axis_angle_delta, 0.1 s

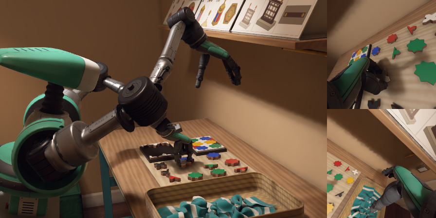R 585 -76 387, 0 0 -100, 100 0 0, 96, tips 15 -12 123, 21 106 124, 4 106 125, -13 107 122, -28 104 102. L 544 228 35, 0 0 -100, -90 -44 0, 13, tips 15 -27 124, 15 -67 125, 7 -43 69, -10 -40 60, -21 -40 54. Base. Camera 148 -1398 636, 19 95 -23, 98 -21 -6

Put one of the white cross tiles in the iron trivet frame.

right position: 0.0 0.0 0.0
left position: -0.3 1.0 1.9; rotation: 0.00 0.04 1.00 1.3; gripper: 0.0; thumb: 0.0 -0.5 -0.1; index: 0.0 0.4 -0.1; middle: 0.0 0.0 -0.2; ring: 0.0 -0.1 -0.1; little: -0.1 -0.1 0.0
base: 0.0 0.0 0.0
